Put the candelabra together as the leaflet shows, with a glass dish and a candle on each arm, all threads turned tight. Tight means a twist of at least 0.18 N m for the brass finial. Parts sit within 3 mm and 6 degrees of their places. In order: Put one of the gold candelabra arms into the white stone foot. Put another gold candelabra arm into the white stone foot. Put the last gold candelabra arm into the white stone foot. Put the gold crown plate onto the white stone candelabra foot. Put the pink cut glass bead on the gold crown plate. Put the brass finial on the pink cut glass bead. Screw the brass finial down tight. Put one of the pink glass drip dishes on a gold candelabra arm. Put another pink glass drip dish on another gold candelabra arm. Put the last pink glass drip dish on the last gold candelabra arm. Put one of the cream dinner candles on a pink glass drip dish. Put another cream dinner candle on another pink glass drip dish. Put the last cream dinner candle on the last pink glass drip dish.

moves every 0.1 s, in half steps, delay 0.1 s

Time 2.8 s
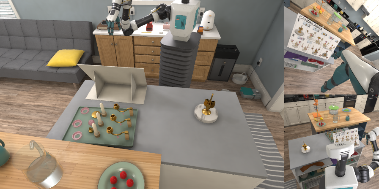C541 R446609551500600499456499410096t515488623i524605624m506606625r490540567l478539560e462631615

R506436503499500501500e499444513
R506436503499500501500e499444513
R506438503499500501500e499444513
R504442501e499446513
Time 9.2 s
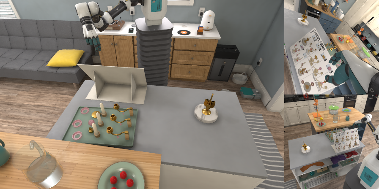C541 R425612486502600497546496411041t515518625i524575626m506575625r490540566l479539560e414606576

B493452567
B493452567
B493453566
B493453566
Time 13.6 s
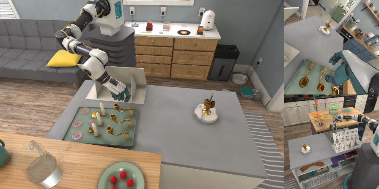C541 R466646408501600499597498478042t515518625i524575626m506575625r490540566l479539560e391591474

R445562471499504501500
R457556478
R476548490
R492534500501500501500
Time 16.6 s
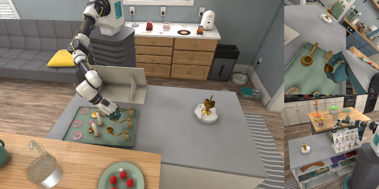C541 R452673399501600500597499474022t515529624i524564626m506567626r490540560l479539555e401608477

R497494506500500489500t502521493l500501498
R496490504500500489500i498487496m500488495r500501498l500501498
R497488503501500490500r500501498
R499486504500500494500t502521493m500494498l500501499
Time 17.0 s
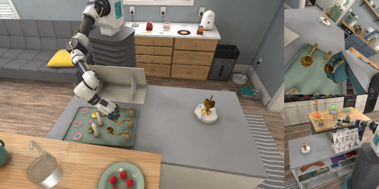C541 R452673399507600501596493474018t515530624i525564626m506563624r490541558l478540552e399607476

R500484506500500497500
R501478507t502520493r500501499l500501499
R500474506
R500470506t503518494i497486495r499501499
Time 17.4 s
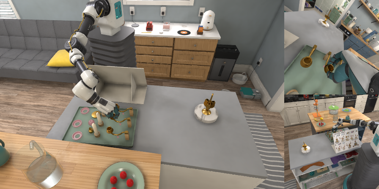C541 R452670399509600501596491474018t515531624i525564626m505563624r490542556l478542551e397605476

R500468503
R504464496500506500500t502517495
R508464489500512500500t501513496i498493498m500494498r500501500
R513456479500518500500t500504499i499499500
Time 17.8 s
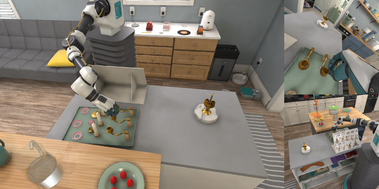C541 R453665398509600501596491472000t516544620i523554622m505558622r490542556l478542551e395602475

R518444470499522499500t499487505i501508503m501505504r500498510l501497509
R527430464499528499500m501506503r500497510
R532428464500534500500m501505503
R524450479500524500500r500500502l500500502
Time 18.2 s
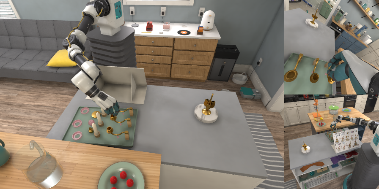C541 R456655392510599500591491459008t515536623i523560625m506560625r490540563l479539557e397600474

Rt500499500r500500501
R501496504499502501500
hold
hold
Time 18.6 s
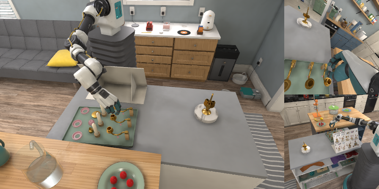C541 R459650389509600499586491449014t515532624i524562626m507562626r490540566l478539559e400601474

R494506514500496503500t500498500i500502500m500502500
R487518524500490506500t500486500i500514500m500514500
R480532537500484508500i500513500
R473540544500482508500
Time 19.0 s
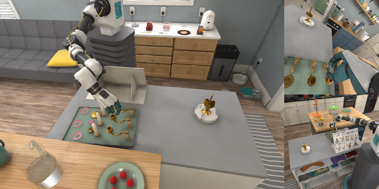C541 R458653392507600499588493453028t515525625i524569626m507569626r490540566l478539559e398600474

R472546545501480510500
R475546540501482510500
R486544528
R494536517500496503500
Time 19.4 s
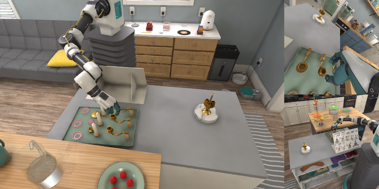C541 R452662399500600500593500464042t515518624i524575626m507576626r490540566l478539559e392598475

R500522508
hold
R500496503
hold
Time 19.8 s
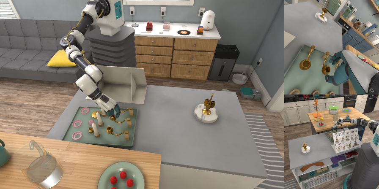C541 R452667400500600500594500465042t515518624i524575626m507576626r490540566l478539559e392601476

hold
hold
R501508504
R501520504
R501526504
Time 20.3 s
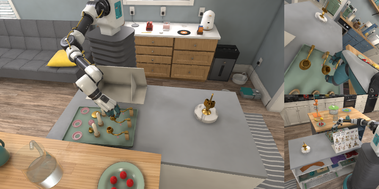C541 R452667400500600500594500465042t515518624i524575626m507576626r490540566l478539559e393602476

R500520503
hold
hold
hold
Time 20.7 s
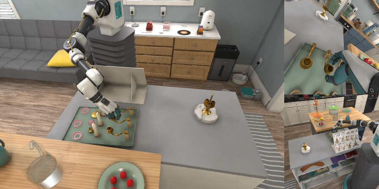C541 R452672400500600500594500465042t515518624i524575626m507576626r490540566l478539559e395606477

Rt500507500i500493500m500493500
R500496503t500513500i500487500m500487500
Rm500487500
Rt501510498i499495499m500495498r500500499
Rt502520493i498491496m499492495r500500497l501501498
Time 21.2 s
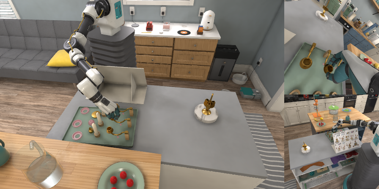C541 R452672400500600500594500465025t515526625i524567626m507567626r490540566l478539559e395606477

Rt503529489i498487495m499489494
Rt503528489i498485495m499488495r500500497l501501497
Rt503530487i498483494m500487494r500500497
Rt504530487i497482494m500486494l500500498
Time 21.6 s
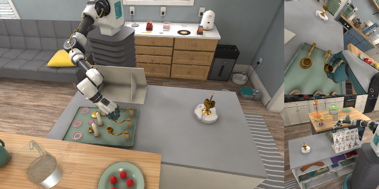C541 R452672400500600500594500465019t515531624i524565625m506564624r490540564l479540558e395606477

Rt504531487i497481494m500485494r500500497l500500498
Rt504531486l500500498
Rt503530487r500501497l500501498
R500496506t503527489i498483494m499487495r500501497l500501498
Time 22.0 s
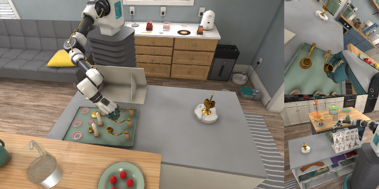C541 R452672399500600500594500465018t515531624i524565625m506564625r490540560l479540554e395606477

Rt502524491i498485495m499489496l500501498
R499496504501500493500t502522492i498487496m499490496r500501498l500501498
R499494504501500487500t502520493m500491496
R499492504503500486500t502519494i498488497m500492497r500501499
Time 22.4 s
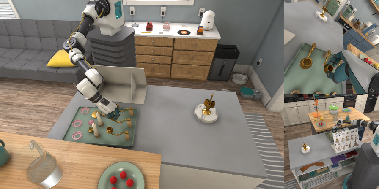C541 R452672400503600500594497465018t515531624i524565625m505564625r490541557l478541552e395606477

R499490504501500487500t502518494i498488496r500501499
R500486503
R500484503r500501499
R501478504
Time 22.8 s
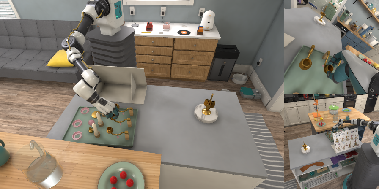C541 R452671400510600501593491465018t515531624i524565626m506564625r490542556l478542551e394604477

R501476507t503521493i498487496m500491496
R500470506i498486495m500490496
R500468503t503522492
R506468494500504500500
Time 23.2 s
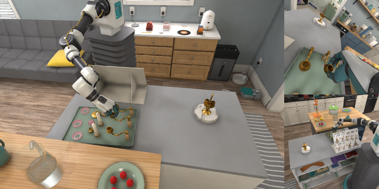C541 R452667400510600501593491465018t515531624i524565625m506564625r490543556l478542551e392600476

R508470486501512499500
R517466477501520499500
R522460469500526500500
R531450466497532500500
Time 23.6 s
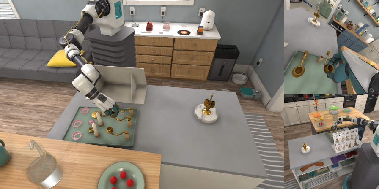C541 R454661396510599501590491456018t515531624i525565625m506564625r490543556l478542551e393599475

R537444469497536500500
R542440474500538500500
R544440481500540500500
R548438491500540500500
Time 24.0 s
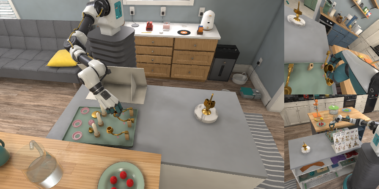C541 R462651389510600499576492436018t515531624i525565625m506564625r490543556l478542551e398602475

R548440500499540501500
R551440508497538500500
R551444514499538499500
R545450519500532500500
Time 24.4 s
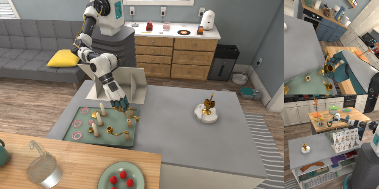C541 R472639388509600496556491417018t515531624i525565625m506564625r490543556l478542551e406607475

R538458521500526500500
R528468517499520501500
R518476513499514501500
R510486510
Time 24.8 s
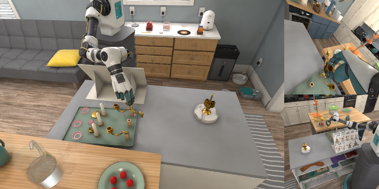C541 R479632391508600494540491409018t515531624i525565625m506564625r490543556l478542551e416612476

hold
hold
hold
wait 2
B502502499
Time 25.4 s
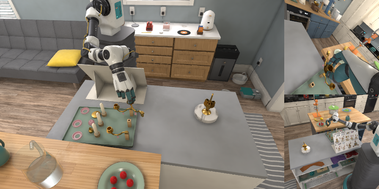C541 R480632392507600494539492408018t515531624i525565625m506564625r490543556l478542551e418613477

B505505497
B509509495
B512512493
B516516491
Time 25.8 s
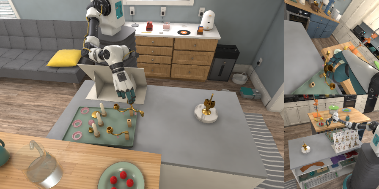C541 R480632392508600494538491408018t515531624i525565625m506564625r490543556l478542551e420613478

R503496503 B519519489
B523522487
Rt504521493i497485495m500491497 B526526485
B529529483
